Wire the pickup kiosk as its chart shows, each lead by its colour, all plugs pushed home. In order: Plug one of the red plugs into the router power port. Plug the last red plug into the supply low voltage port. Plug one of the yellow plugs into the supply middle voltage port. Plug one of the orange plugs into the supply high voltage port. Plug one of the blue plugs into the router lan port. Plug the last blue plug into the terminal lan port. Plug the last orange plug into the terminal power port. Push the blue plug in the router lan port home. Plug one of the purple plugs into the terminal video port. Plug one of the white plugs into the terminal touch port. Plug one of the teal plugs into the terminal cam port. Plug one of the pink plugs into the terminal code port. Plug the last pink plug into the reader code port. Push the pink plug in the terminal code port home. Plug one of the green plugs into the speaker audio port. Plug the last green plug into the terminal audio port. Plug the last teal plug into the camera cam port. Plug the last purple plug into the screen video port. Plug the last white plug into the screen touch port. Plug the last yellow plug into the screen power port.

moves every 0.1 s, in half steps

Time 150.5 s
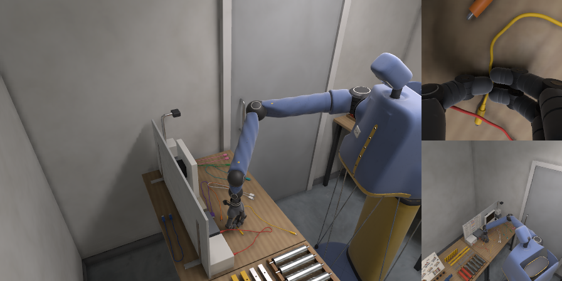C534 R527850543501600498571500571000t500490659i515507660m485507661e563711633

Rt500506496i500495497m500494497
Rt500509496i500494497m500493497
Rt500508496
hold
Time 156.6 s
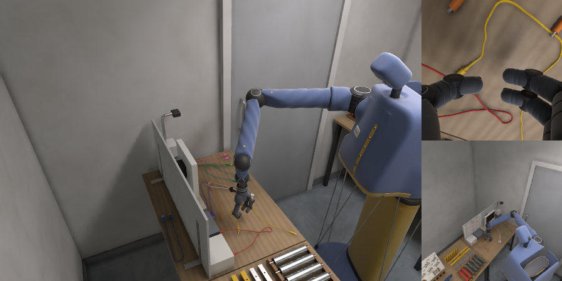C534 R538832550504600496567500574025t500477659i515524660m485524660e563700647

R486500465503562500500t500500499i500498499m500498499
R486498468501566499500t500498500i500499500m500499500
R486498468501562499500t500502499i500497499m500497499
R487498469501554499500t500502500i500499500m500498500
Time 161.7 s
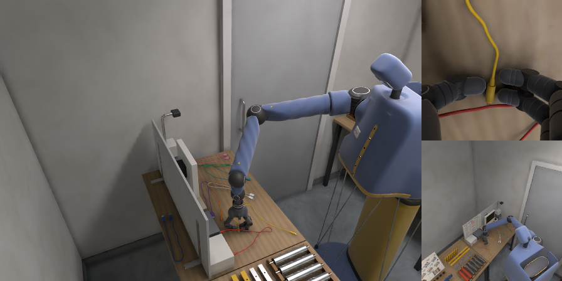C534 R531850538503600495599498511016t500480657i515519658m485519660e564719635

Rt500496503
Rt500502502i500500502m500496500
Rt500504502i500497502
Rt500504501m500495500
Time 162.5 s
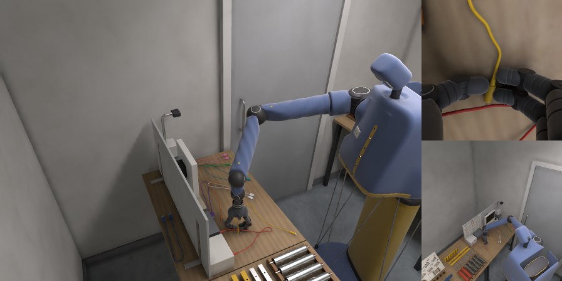C534 R531850538503600495599498511006t500485658i515514660m485512661e564719635

Ri500496501
Rt500498500i500495500
hold
Ri500496501
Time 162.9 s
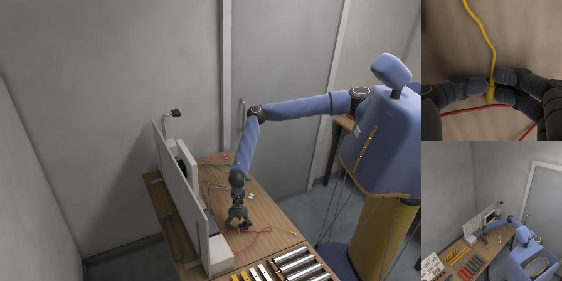C534 R531850538503600495599498511006t500484658i515510659m485514660e564719635

Ri500496501
Ri500496501
Ri500496501
Ri500496501
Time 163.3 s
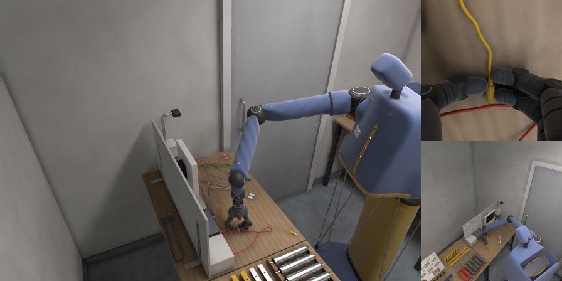C534 R531850538503600495599498511005t500483658i515507659m485514660e564719635

Ri500496501
Rt500500501i500499501
Rt500506497i500497498m500494497
Rt500513494i500492495m500489494
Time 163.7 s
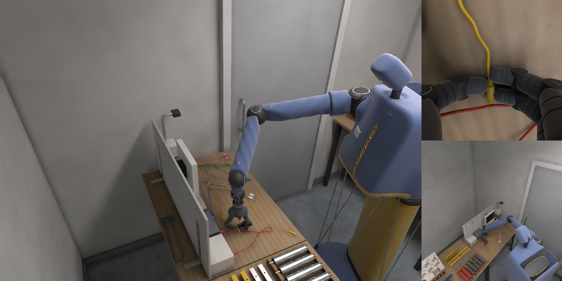C534 R531850538503600495599498511004t500484658i515506659m485514660e564719635

Rt500517491i500488493m500486492
hold
Ri500488494m500486493
hold
Rm500485493
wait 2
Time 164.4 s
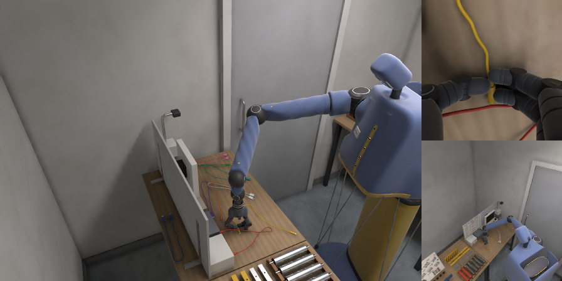C534 R531850538503600495599498511000t500487657i515504658m485513660e564719635

hold
hold
R501484499
R501466499500504500500
R501450499500522497500
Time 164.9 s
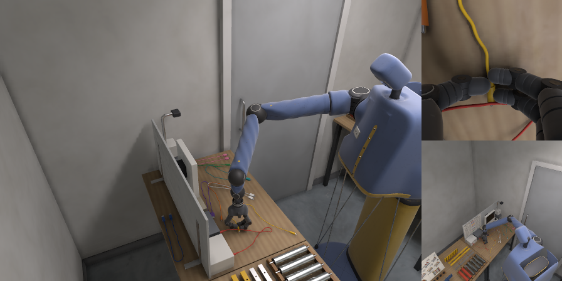C534 R531846538503600495600497508000t500487657i515504659m485513660e564718636

R501448501500544494500t500511494i500491495m500488494
R499454504500556494500t500512494e502498518
R497460506500560494500t500514492i500490494m500486493e502500518
R495464506498560493500t500516491i500488493m500485492
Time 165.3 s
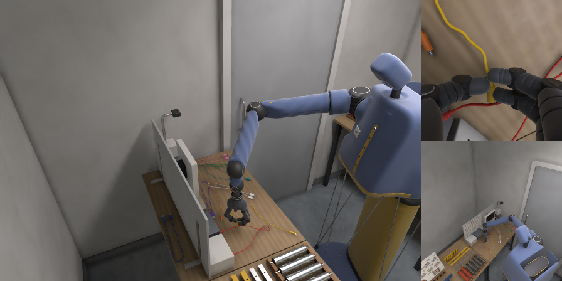C534 R530838539504600493596494472000t500486658i515504659m485513661e564716641

R492470509498562493500t500517489i500487492m500484491
R488472513498562493500
R488476513497560494500
R481484515496560496500
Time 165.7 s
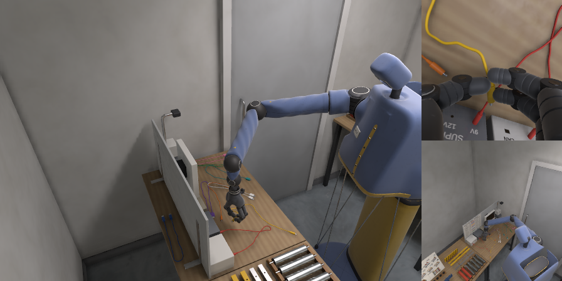C534 R527832542505599488569488429000t500487658i515504659m485513661e565719647

R475492512494560495500
R469504504494560495500
R462514495494556497500e506528503
R454532485496538499500
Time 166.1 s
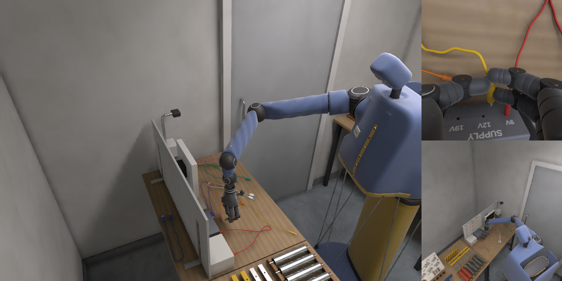C534 R519834542502598483534483407000t500487659i515503659m485513661e567724651

R445540480499518501500
R457534482
R473522486
R490508493499500501500
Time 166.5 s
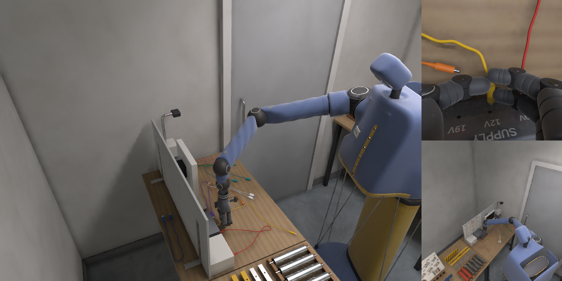C534 R511841539502598482529483406000t500487659i515503659m485512661e566728644

R500500497t500514491i500490494m500486493
Rt500512493i500491495m500488494
hold
R501498496501500501500
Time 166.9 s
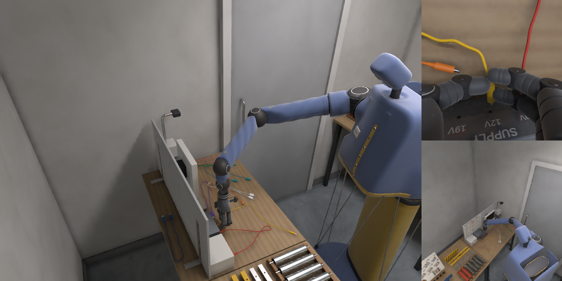C534 R511841539501598482529482406000t500487659i515503659m485512661e567729644

hold
hold
R510480504i500492495
R524462509t500505496i500501498m500495496
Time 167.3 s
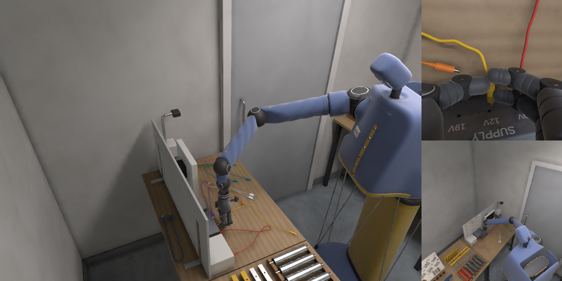C534 R512838540501598482529483406000t500486659i515503660m485512661e566728644

R556456522t500494499i500512500m500506498
R586458536t500488502i500515500m500512499e512488573
R596446540t500487501i500519501m500512500e510468577
R589430536t500492501i500512501e506440568
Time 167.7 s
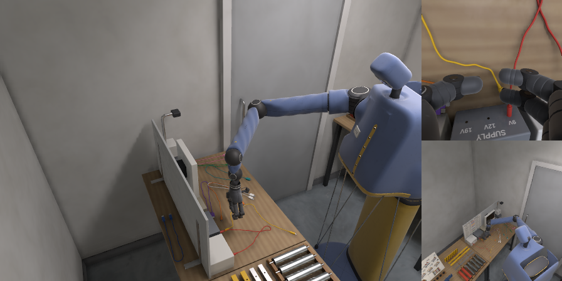C534 R529828547499598482529483406025t500475660i515521660m485523660e568723659

R576414529t500498499m500503500e504434555
R560400523t500500499e503432544
R549400518e501416531
R542408517e501414523
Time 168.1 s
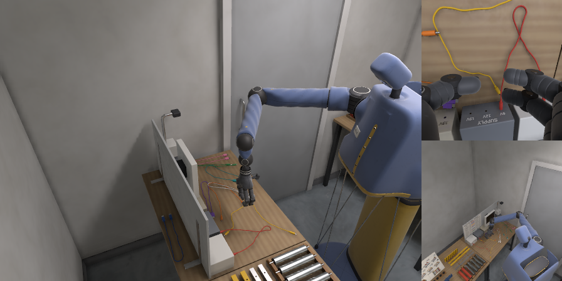C534 R541808552499598482529483406028t500474658i515525660m485525660e569707670

R533430511
R521456506e500438508
R510480501e499452501
R501490499
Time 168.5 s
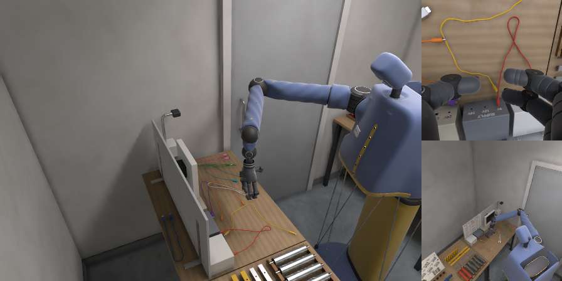C534 R544800554500598482529483406028t500474658i515525660m485525660e570693672

hold
hold
R494512497500498500500t500505500i500496500m500496500
R484528494500492500500i500495500m500495500
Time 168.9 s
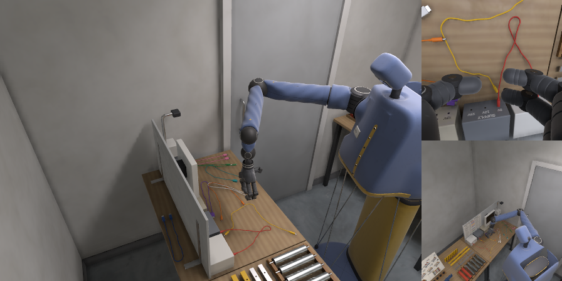C534 R543802554501598482530483406024t500476658i515523660m485523660e570694671

R477540492503472500500t500505500i500495500
R474540490504452501500t500503500i500495500m500495500
R477538490506442503500t500502500e484494453
R479534494506440505500t500499500i500499500m500499500
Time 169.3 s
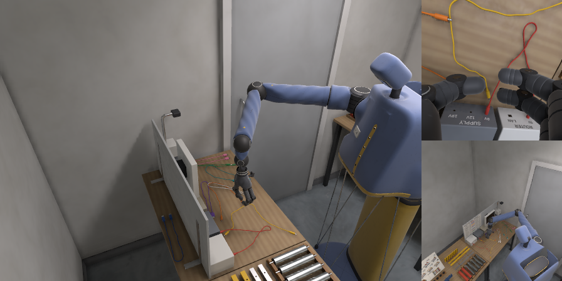C534 R538811552506599486561486422015t500480659i515517660m485518660e567696664

R481530494506440505500t500504498i500496498m500496499
R483530495506440505500t500500499i500499500m500499500
R483526495505438507500t500504498i500496498m500496498
R484528494505438507500t500500502i500501501m500501501
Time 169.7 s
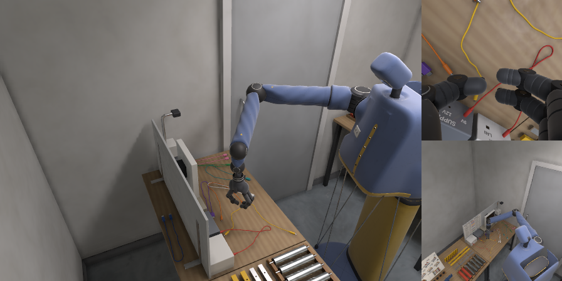C534 R533818552507600493590491457010t500482657i515515659m485515659e565694654

R484528494505438507500t500500502m500501501e491486454
R483528492502438507500t500499501
R481528494502438507500
R483532495502440507500i500501500
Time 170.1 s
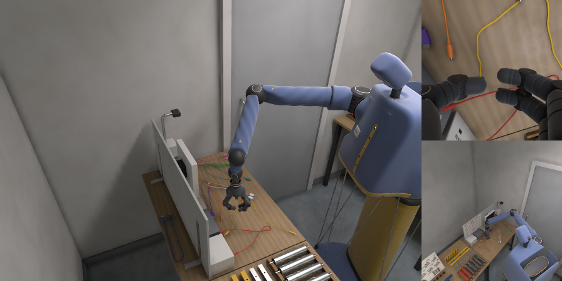C534 R529825550505600497600495502012t500482658i515516660m485517660e563691645

R480534495500444508500
R481532494499450507500
R486524495500464506500
R493516496500480503500
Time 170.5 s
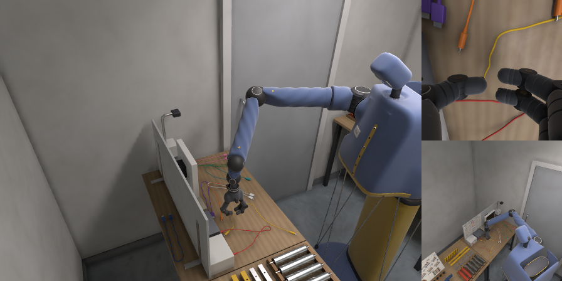C534 R525832550502600498594499534012t500482658i515517660m485517660e562692639

R497508497500492503500
R500502500499498501500
hold
R501496499
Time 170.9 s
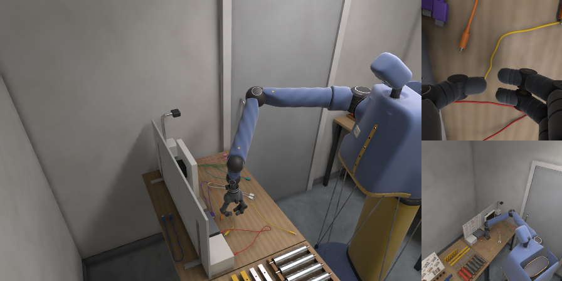C534 R525833550501600498593499536013t500482658i515517660m485517660e562692639

hold
hold
R501508499e500504492
R501522499
R501540499501500501500
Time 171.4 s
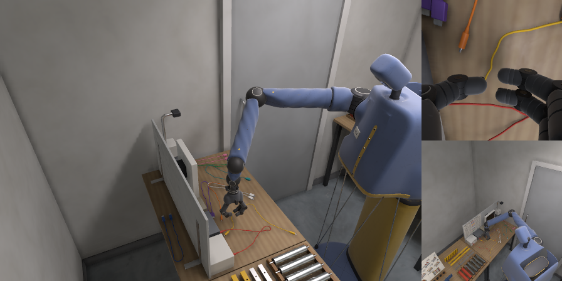C534 R524834550501600498593500536013t500482658i515517660m485517660e562693638

R501552499
R503558500
R501552499
R501538499
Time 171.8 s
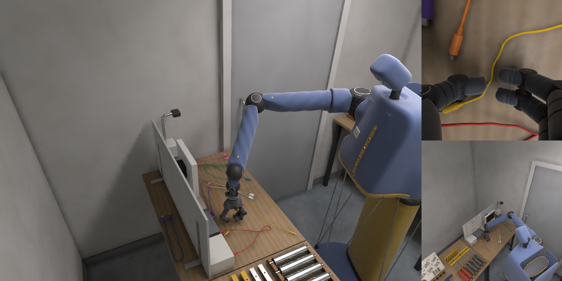C534 R524847550501600499593499536013t500482658i515517660m485517660e562701635

R503522497
hold
hold
R501498499
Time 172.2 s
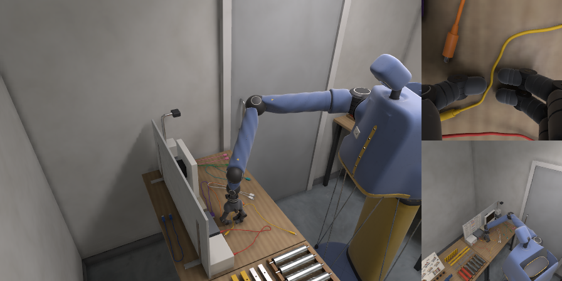C534 R524850550501600498593500536012t500482658i515517660m485517660e562704635

hold
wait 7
R501500499t500505500i500495500m500495500
R501502499
Rm500495500
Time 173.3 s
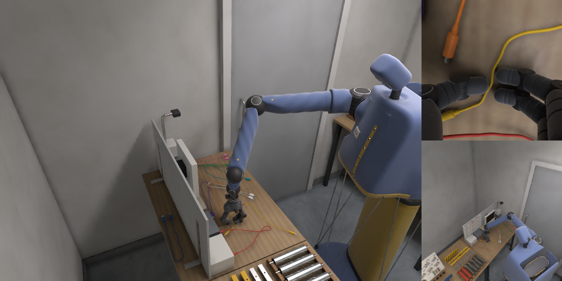C534 R524850550501600498593500536006t500485658i515514659m485513660e562704635

Rt500503500i500496500m500495500
Rt500503501i500496501m500495501
Rt500503501i500496501
Rt500504500i500496500m500495500
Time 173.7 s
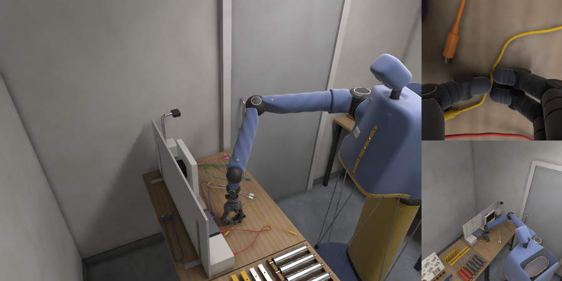C534 R524850550501600498593500536000t500489658i515510660m485508660e562704635

Rt500504500i500495500m500495500
Rt500504500i500495500
Rt500504500i500495500
R504502501t500502498i500498499m500497498
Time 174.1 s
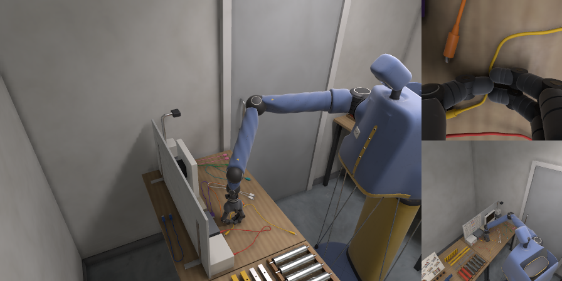C534 R524850550501600498593500536000t500491659i515506661m485506661e562704635

R513496507t500505496i500496497m500494497
R525486515t500508495i500494496m500492496
R542472525500498500500m500493496
R560462536500496500500
